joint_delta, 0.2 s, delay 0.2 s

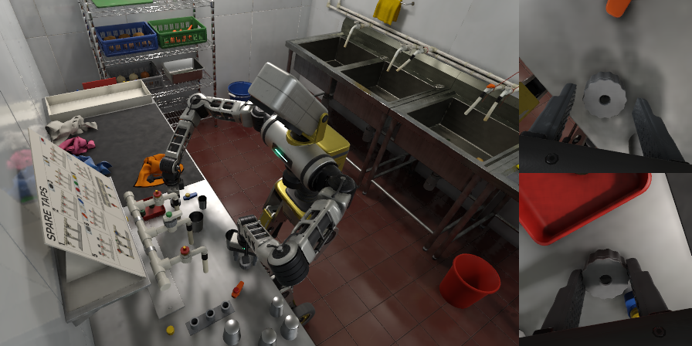R joints 77 59 -106 98 -101 65 -122, 417 -304 22, 0 0 -100, -25 -97 0, 43. L joints 90 28 -126 124 -112 61 -33, 290 101 34, 0 0 -100, 71 -70 0, 60. Torso joints 427. Base. Camera 643 662 1095, -41 -61 -68, -86 51 7

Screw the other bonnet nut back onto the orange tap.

R500500500500500500500490 L483495492486483492497500
